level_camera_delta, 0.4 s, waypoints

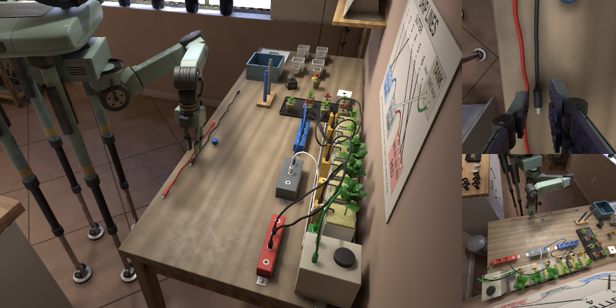R -135 662 863, 0 100 -3, 94 -1 -35, 21. Base. Camera 724, -1 63 78, 100 1 0

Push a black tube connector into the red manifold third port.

R495510500499496501500 B500500500
